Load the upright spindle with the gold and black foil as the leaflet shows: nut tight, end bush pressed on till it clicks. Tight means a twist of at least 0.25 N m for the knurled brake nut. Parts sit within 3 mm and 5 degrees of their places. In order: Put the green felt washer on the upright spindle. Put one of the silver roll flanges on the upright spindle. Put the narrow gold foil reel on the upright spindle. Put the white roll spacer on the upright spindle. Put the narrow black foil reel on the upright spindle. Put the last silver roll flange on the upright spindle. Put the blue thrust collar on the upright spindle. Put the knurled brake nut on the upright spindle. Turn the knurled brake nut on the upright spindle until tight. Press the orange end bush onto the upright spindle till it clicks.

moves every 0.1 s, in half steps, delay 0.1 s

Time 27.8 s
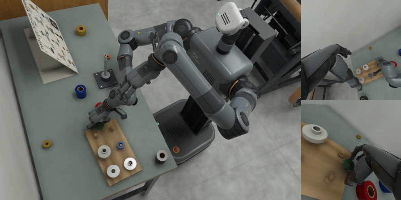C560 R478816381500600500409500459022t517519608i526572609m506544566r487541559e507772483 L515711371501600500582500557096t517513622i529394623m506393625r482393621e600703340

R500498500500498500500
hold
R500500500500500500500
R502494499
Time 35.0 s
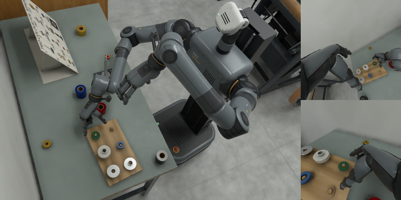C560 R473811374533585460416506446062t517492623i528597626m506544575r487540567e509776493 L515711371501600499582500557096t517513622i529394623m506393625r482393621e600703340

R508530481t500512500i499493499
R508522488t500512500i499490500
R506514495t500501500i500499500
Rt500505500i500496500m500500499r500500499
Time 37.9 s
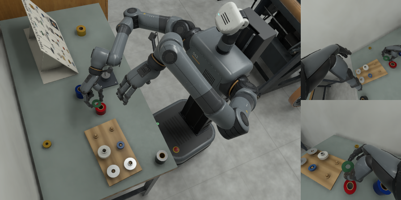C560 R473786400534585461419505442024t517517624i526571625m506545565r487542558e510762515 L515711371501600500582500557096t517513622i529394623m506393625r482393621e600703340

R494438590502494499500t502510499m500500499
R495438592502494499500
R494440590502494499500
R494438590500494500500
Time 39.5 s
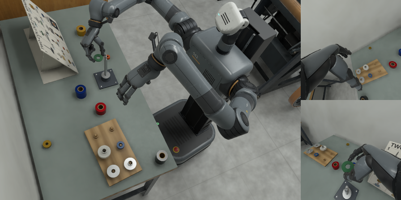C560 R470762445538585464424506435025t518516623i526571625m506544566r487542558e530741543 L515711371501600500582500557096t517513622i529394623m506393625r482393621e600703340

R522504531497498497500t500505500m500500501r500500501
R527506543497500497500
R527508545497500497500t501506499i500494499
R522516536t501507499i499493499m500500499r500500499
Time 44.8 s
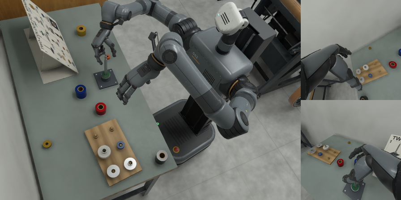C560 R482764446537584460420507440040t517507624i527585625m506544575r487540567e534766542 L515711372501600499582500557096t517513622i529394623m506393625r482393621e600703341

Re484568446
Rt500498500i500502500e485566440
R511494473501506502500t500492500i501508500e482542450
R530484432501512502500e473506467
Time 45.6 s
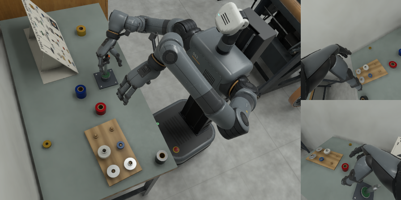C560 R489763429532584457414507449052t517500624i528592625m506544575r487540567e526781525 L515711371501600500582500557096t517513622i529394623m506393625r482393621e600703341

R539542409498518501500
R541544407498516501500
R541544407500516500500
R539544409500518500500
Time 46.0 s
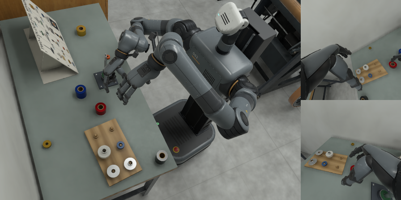C560 R497772409526585454408507460052t517500624i528593625m506544575r487540567e520780517 L515711371501600499582500557096t517513622i529394623m506393625r482393621e600703341

R538546410500518500500
R538546410498516501500
R538548410498514501500
R539548409500514500500
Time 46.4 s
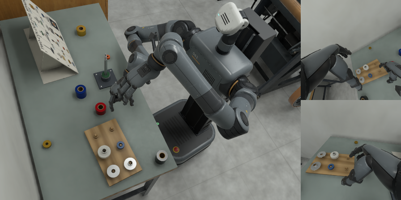C560 R505781389520585451404506472052t517500624i528593625m506544575r487540567e514783500 L515711371501600499582500557096t517513622i529394623m506393625r482393621e600703341

R538548410500514500500
R539548412500514500500
R537550413500514500500
R537550413498514501500
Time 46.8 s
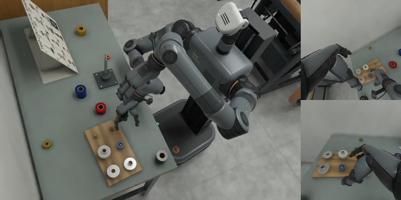C560 R513792369515585450402506483052t517500624i528593625m506544575r487540567e516787480 L515711371501600500582500557096t517513622i529394623m506393625r482393621e600703341

R534550415498512501500e525504420
R532548419500510500500e527500426
R525538439500508500500e523500443
R516524463500506500500
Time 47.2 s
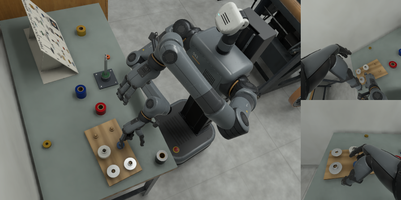C560 R521802351509585449401506491052t517500624i528593625m506544575r487540567e521789462 L515711371501600500582500557096t517513622i529394623m506393625r482393621e600703341

R505510483
hold
hold
hold
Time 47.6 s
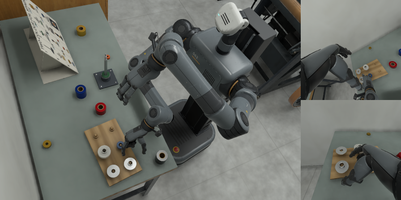C560 R523805345508585449400505494052t517500624i528593625m506544575r487540567e524788457 L515711371501600500582500557096t517513622i529394623m506393625r482393621e600703341

R493518488
R485534476
R485542469
R488542469t500502500i500497500
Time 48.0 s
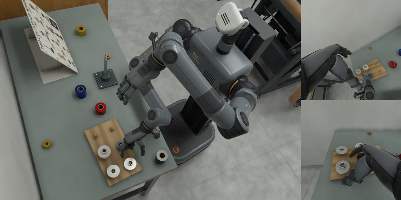C560 R522808344508585449400506494052t517500624i528593625m506544575r487540567e524789456 L515711371501600500582500557096t517513622i529394623m506393625r482393621e600703341

R495538475t500504500i499495500
R500530482t500504500
R501516492t500499500i500499500
R500504497t500504500i500495500m500500499r500500499
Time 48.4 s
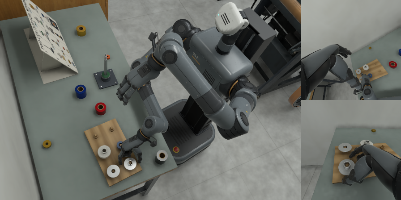C560 R520817337508586449400506494046t517503624i527588625m506544575r487540567e527789452 L515711371501600500582500557096t517513622i529394623m506393625r482393621e600703341

Rt500501500i500499500m500500501r500499500
Rt500502500i500497500m500500501r500499500
Rt500501500i500497500r500500501
Rt500506500i500495500
Rt500510500i500495500e496494501
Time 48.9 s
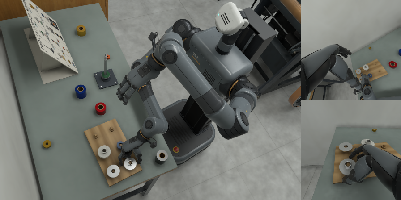C560 R520818337508585449400506494043t517505624i527585625m506544575r487540567e527789452 L515711371501600500582500557096t517513622i529394623m506393625r482393621e600703341

Rt500510500i500495500
Rt500503500i500495500
Rt500499500i500496500m500500499r500500499
R500500500t500503500i499492500m500500497r500500497
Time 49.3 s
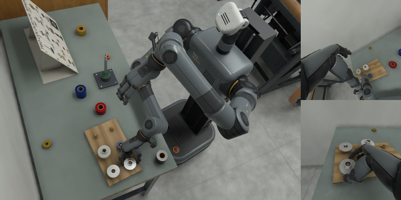C560 R520818337508585448400506494035t517511624i527581625m506544575r487540567e527789452 L515711371501600500582500557096t517513622i529394623m506393625r482393621e600703340

R500496500t500508500i499490499
R500482500t500509500m500500497r500500497
R500462503t501511499i499490498m500500497r500500497
R494438521498498501500t502511499m500500497r500500497
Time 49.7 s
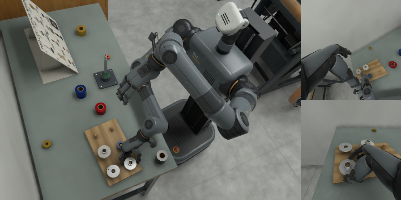C560 R520816337508585449400506494035t516509624i526579625m506544572r487540564e526788452 L515711371501600500582500557096t517513622i529394623m506393625r482393621e600703340

R487422541498494501500m500500497r500500497e470488532
R476426566500488500500i499490499m500500497r500500497e459488557
R470436584500484500500e460492577
R468442591502482499500m500500497r500501497e464494586
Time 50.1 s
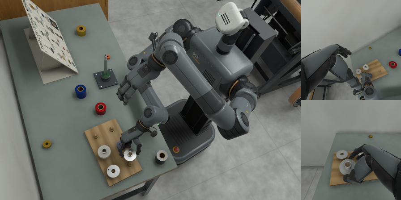C560 R517802345510585448401505489035t516510624i526579625m506544568r487540560e521786459 L515711371501600500582500557096t517513622i529394623m506393625r482393621e600703340

R468442591502482499500e470490587
R468442591500484500500m500500497e474488586
R468442591500484500500m500501498r500501499e480484586
R468442591502482499500
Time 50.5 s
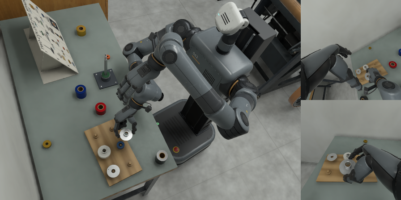C560 R510789364516585450403505477035t516510624i526579625m506544565r487541557e514785477 L515711371501600500582500557096t517513622i529394623m506393625r482393621e600703340

R468440591503482500500
R468440591501482502500
R468442591500484500500
R468442591502484499500
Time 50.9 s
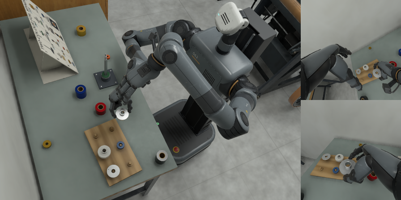C560 R503777384522585452406505465035t516510624i526579625m506545564r487542557e512780495 L515711371501600500582500557096t517513622i529394623m506393625r482393621e600703340

R468442591502482499500
R467446592500482500500
R466454595500484500500
R464462599500484500500
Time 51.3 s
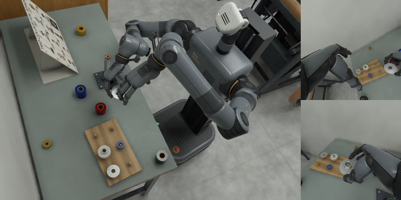C560 R497765404528585455411505454035t516510624i526579625m506545564r487542557e515776511 L515711371501600500582500557096t517513622i529394623m506393625r482393621e600703340

R463470600502484499500
R463480603502484499500
R461490604501484502500
R460500605501486502500
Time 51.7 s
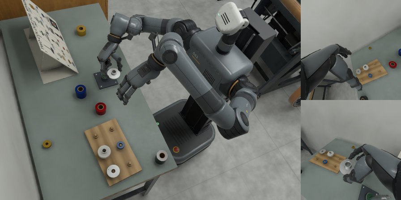C560 R489758425533585459417505444035t516510624i526579625m506545564r487542557e521777522 L515711371501600500582500557096t517513622i529394623m506393625r482393621e600703340

R461508604502488499500
R463518600502488499500
R465522590502490499500
R475518567502492499500
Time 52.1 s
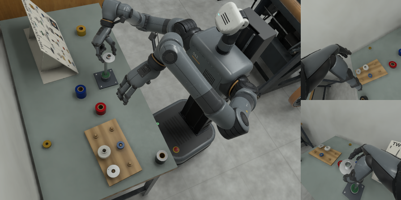C560 R482760447536585462423505436035t516510624i526579625m506545564r487542557e529780528 L515711371501600500582500557096t517513622i529394623m506393625r482393621e600703340

R484512541
R494504518500498500500
hold
R500500500
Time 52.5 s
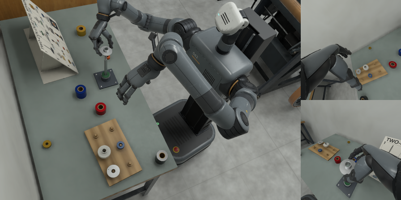C560 R478763457538585464426505433035t516510624i526579625m506545564r487542557e531782530 L515711371501600500582500557096t517513622i529394623m506393625r482393621e600703341

hold
R496500501
R478498502
R462496500
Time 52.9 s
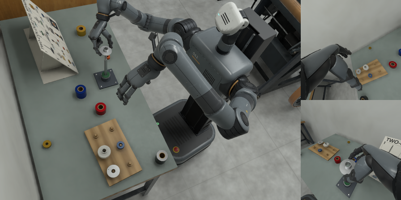C560 R477763457538585464426505433035t516510624i526579625m506545564r487542557e531782530 L515711371501600500582500557096t517513622i529394623m506393625r482393621e600703341

R454494501t503510500m500500499r500501500
R457496501
R474496500
R493498501
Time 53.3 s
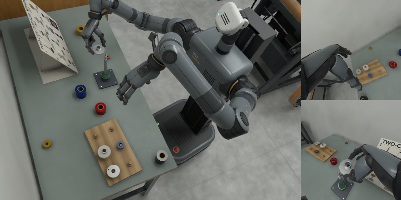C560 R468762458539585464426506433036t517510624i526579625m506545563r486543557e527778528 L515711371501600500582500557096t517513622i529394623m506393625r482393621e600703341

hold
hold
R519504498
R537510495500500497500
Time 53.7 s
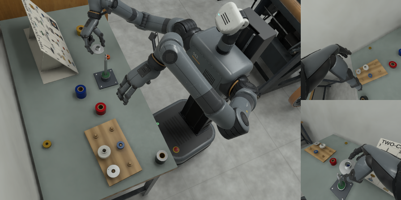C560 R469762458538585464426505433036t518510624i526579625m506545563r486543557e526778528 L515711371501600500582500557096t517513622i529394623m506393625r482393621e600703341

R546516493499500496500
R543522496497500497500
R527528498497500497500
R509534498
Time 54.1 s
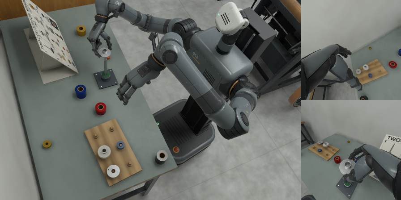C560 R478766457540584463425506434036t518510624i526579625m506545563r486543557e532783530 L515711371501600500582500557096t517513622i529394623m506393625r482393621e600703341

R502540499t500511499
R500542500
R500542500
R500544500
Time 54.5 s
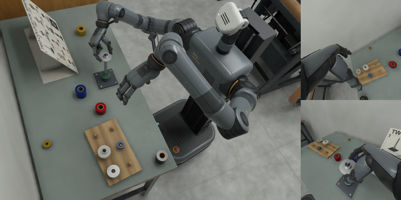C560 R478773457541584463426506433035t517510624i526579625m506545563r486543557e536787530 L515711371501600500582500557096t517513622i529394623m506393625r482393621e600703341

R500552500
R500564500
R500574500
R500578500
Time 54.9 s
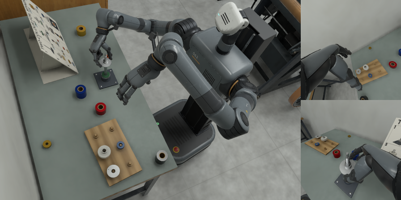C560 R478787457541583463426507433035t516510624i526579625m506545563r486543557e541791530 L515711371501600500582500557096t517513622i529394623m506393625r482393621e600703341

R500580500
R500580500
R500566500
R500548500t502508500i499492499
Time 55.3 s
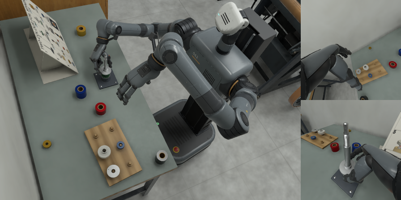C560 R478804457541583463426507433035t516510624i526579625m506545563r486543557e549796530 L515711371501600500582500557096t517513622i529394623m506393625r482393621e600703341

R500532500t501503500i500497500
R500522500t500499500i500501500
R500512500i500501500
Rt500498500i500502500
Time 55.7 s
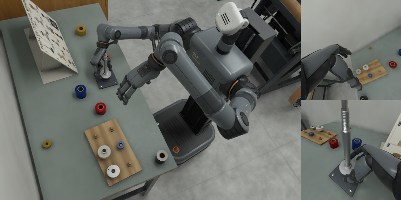C560 R478811457541584463426507433037t516508624i527580625m506545563r486543557e551797530 L515711371501600500582500557096t517513622i529394623m506393625r482393621e600703341

Rt500498500i500502500
Rt500495500i501507500m500500502r500499502
Rt500490500i501512500m500500506r500499505
Rt500493500r500498506
R502498499m500500506r500498506
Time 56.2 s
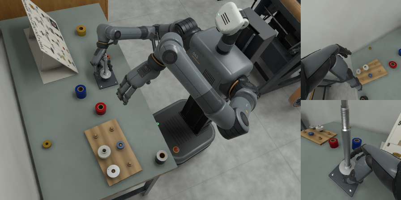C560 R478811457541584463426507433047t516503624i527588625m506545565r487542559e552798530 L515711371501600500582500557096t517513622i529394623m506393625r482393621e600703341

R502486499i500501500m500500505r500499505
R500470503m500499505e492498496
R489456522500504500500r500500502
R480452545500508500500t501502500i500498500m500500502
